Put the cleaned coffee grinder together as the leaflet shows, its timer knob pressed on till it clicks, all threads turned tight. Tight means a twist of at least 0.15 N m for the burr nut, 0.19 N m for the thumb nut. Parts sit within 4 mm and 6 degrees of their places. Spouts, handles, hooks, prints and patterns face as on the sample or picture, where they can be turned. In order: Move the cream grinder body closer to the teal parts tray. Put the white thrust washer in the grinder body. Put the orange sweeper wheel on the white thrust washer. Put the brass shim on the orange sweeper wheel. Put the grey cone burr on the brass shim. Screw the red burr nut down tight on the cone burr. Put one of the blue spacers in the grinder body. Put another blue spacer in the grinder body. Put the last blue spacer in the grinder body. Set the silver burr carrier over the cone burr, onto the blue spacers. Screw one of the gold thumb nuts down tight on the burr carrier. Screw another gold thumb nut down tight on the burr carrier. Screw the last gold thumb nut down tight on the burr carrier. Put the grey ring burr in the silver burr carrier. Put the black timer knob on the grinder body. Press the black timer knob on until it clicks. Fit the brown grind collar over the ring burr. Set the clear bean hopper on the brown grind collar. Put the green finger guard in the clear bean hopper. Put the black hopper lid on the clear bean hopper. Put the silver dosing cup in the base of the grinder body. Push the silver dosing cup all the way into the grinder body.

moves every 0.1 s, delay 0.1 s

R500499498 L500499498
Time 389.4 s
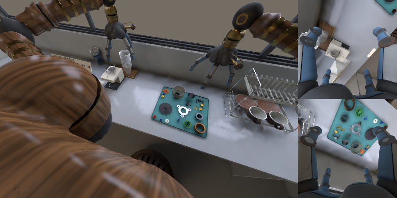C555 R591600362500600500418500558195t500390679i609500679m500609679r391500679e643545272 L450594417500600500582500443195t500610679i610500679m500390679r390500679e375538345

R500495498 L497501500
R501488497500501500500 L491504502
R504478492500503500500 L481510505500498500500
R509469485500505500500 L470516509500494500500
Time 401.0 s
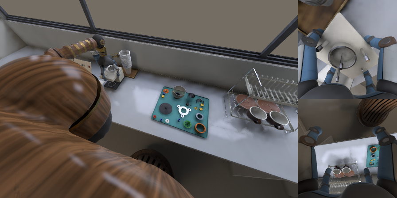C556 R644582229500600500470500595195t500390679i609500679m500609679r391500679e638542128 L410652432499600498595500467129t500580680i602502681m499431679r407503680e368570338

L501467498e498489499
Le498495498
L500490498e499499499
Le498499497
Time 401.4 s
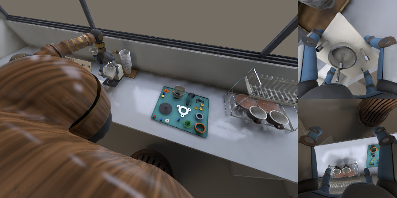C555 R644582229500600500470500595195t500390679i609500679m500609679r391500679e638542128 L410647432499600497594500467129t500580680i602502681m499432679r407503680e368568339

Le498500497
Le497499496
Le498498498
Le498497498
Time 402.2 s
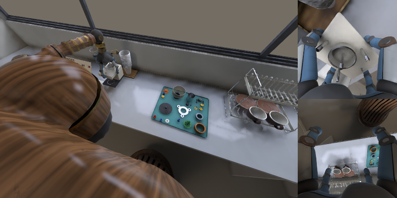C556 R644583229500600500470500595195t500390679i609500679m500609679r391500679e639542127 L410648432499600498594500467129t500580680i602502681m499432679r407503680e368569338

Le497499496 B501473512
Le498498498 B501463516
Le498499497 B501454519
Le498501497 B502447522
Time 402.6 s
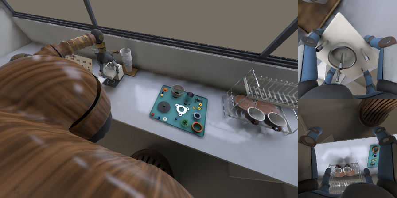C556 R645583228500600500470500595195t500390679i609500679m500609679r391500679e639543127 L411647432499600498595500467129t500580680i602502681m499432679r407503680e369568338

Le498499497 B503442525
L500490499503500498500e498499498 B503438527
L500490499504500498500e498498499 B503436528
Le498501498 B503436528
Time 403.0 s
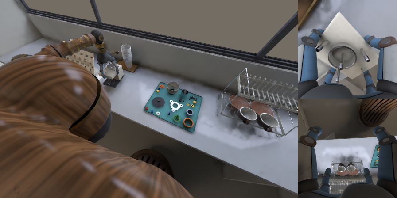C556 R644583229500600500470500595195t500390679i609500679m500609679r391500679e638542128 L410647432499600498594500467129t500580680i602502681m499432679r407503680e368567338

L500486498504500498500e498500498 B502439527
Le499498499 B502443525
Le499498499 B502448523
Le499497500 B502455520
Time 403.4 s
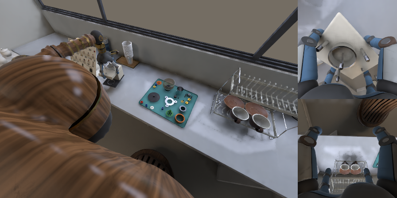C555 R644583229500600500470500595195t500390679i609500679m500609679r391500679e638542129 L410647433499600499594500467129t500580680i602502681m499432679r407503680e367569339

Le499497499 B501464516
Le499497499 B501474511
Le499497499 B500485507
Le499497499
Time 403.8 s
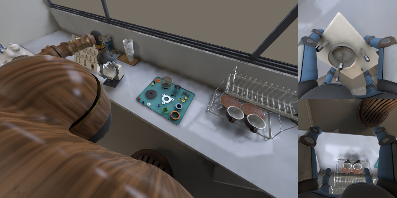C555 R643584229500600500470500595195t500390679i609500679m500609679r391500679e637542129 L409647433499600499594500467129t500580680i602502681m499432679r407503680e366569339

Le499497499
Le499497500
Le499497500
L503486496504500498500e499497501
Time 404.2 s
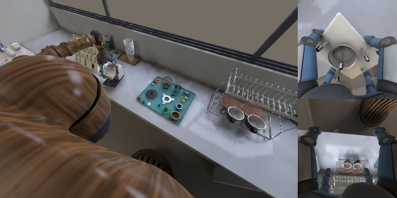C556 R644583229500600500470501595195t500390679i609500679m500609679r391500679e639542127 L410648433500600499595500467129t500580680i602502681m499432679r407503680e368569337

Le498497499
L502485496
hold
hold
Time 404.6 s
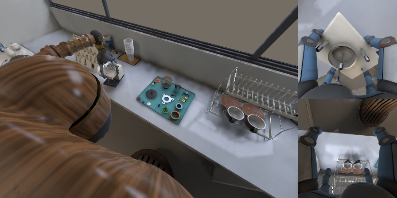C555 R644583229500600500470500595195t500390679i609500679m500609679r391500679e638542128 L410647433500600500594500467129t500580680i602502681m499432679r407503680e367568337

hold
L505487499
L510485500
L517484502503502498500
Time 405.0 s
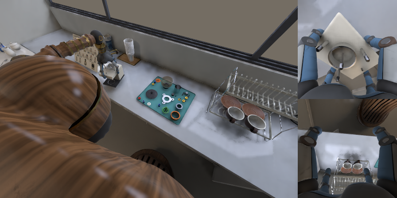C556 R644583229500600500470500595195t500390679i609500679m500609679r391500679e638542128 L412647433500600500594500467129t500580680i602502681m499432679r407503680e368568338

L523484504503504499500
L530484506503506499500
L533484508503506498500e516499521
L534484509503506498500e518498523
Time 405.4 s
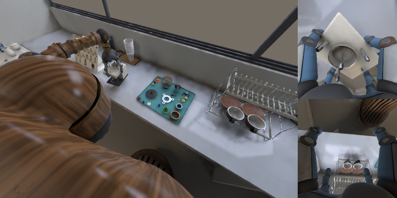C556 R644583229500600500470500595195t500390679i609500679m500609679r391500679e638542128 L424646437500600499592500460129t500580680i602502681m499432679r407503680e373568345

L534484509504507498500e518497522
L535486508504507498500e519498521
L535487508504507498500e520499521
L533492507504506498500e520502520
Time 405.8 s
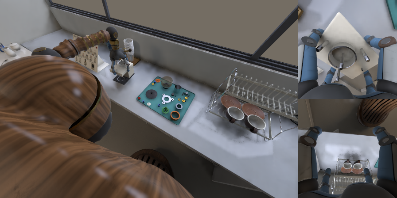C556 R644583229500600500470500595195t500390679i609500679m500609679r391500679e638542128 L439646442499600499587500451129t500580680i602502681m499432679r407503680e382568354

L529497507504505497500e519504518
L521499505504504497500e514504514
L513501502e511506508
L505499499e505506506
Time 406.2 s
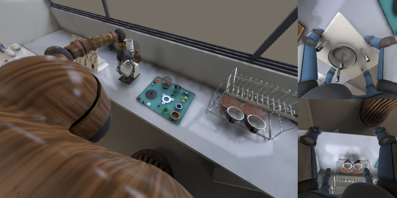C556 R643584229500600500470500595195t500390679i609500679m500609679r391500679e637542127 L449651445499600499584500446129t500580680i602502681m499432679r407503680e388571360

L501493498e502501504
Le501502501
L500486496
hold
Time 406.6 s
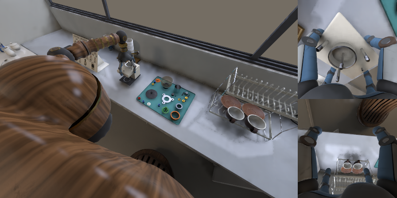C556 R644583228500600500470500595195t500390679i609500679m500609679r391500679e637542127 L449652445500600500584501446129t500580680i602502681m499432679r407503680e388572360

hold
L500488498
L500490498e503500504
L501491497e503500504
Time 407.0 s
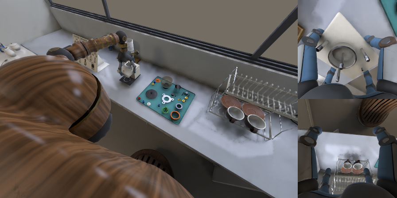C556 R644584229500600500470500595195t500390679i609500679m500609679r391500679e637542127 L449653445500600500584500446129t500580680i602502681m499432679r407503680e388573360

L501492497e502501504
L500493497e501502503
L500491497e501501503
L500491497e501501503
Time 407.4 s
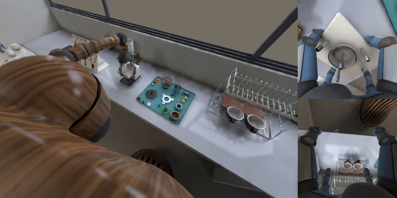C556 R644584229500600500470500595195t500390679i609500679m500609679r391500679e637542127 L449656445499600500584500446129t500580680i602502681m499432679r407503680e389574360

L500492497e501502503
L500492497e501501503
L500491498e502501503
L500492497e502502503
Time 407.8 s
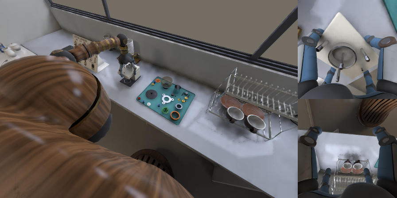C556 R644584229500600500470500595195t500390679i609500679m500609679r391500679e637543127 L449659445499600500584501446129t500580680i602502681m499432679r407503680e389576360

L501492497e501502503
L501493497e501502504
L501495497e502502504
L502496497e503503504
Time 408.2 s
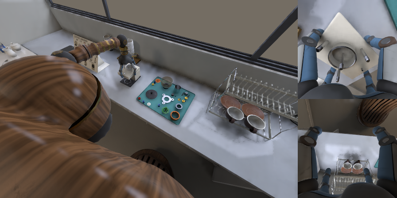C555 R644584229500600500470500595195t500390679i609500679m500609679r391500679e638542128 L449659446500600500584500446129t500580680i602502681m499432679r407503680e389576360

L502498496e503503504
L502500496e503504504
L503502495e503505504
L501488498503500498500
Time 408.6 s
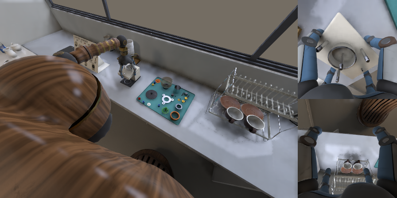C555 R644585229500600500470500595195t500390679i609500679m500609679r391500679e638543129 L449660447501600500584500446129t500580680i602501681m499431679r407503679e389577361

hold
hold
hold
hold
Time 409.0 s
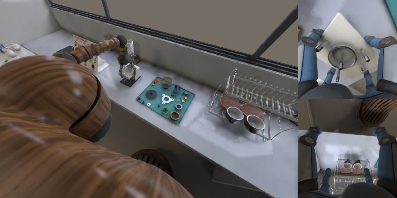C556 R644585229500600500470500595195t500390679i609500679m500609679r391500679e638543127 L449660446501600500584500446129t500580680i602502681m499432679r407503680e389577359

hold
L500487497
hold
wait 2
L501497498500500500500t500479499i456499505m501538491r544498499
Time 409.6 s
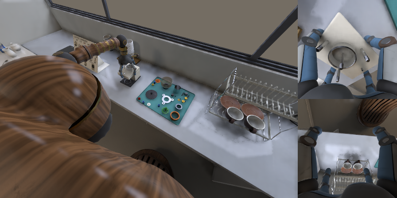C556 R644585229500600500470500595195t500390679i609500679m500609679r391500679e637543127 L449659446501600500584500446129t500580680i602502681m499432679r407503680e389577359

Lt500494500i488500503m500511499r513499502
L501497497t500501500i501500500m500499500r499500500
Lt500501500i501500500m500499500r499500500
Lt500502500m500499500r499500500
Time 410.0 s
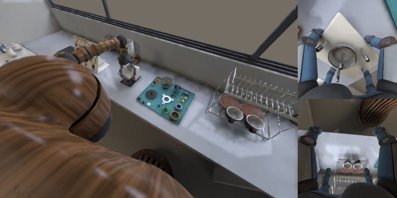C555 R644585229500600500470500595195t500390679i609500679m500609679r391500679e638543129 L449660447500600500584500446133t500582680i604502680m498429679r404503680e390578361

Lt500502500m500499500r499500500
Lt500509499i501500500m501493499r495500500
L500500498t500516499i503499499m501480499r487498499
Lt500518499i504499499m501471499
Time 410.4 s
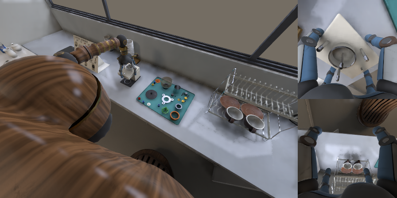C555 R644585229500600500470500595195t500390679i609500679m500609679r391500679e638543129 L449659447501600500584500446145t500589680i605502680m499424679r399503679e389578361

Lt500513500m501470499r494498500
Lt500508500
Lt500506500m500492500
Lt500504499i501499499
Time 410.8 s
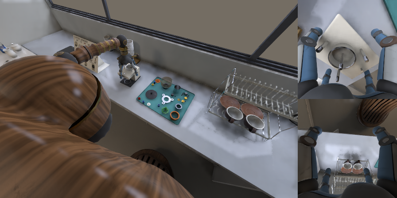C555 R644585229500600500470500595195t500390679i609500679m500609679r391500679e638543129 L449659447501600500584500446195t500606680i609501679m500391678r390501679e389578361

hold
hold
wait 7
L499498499
L499494498
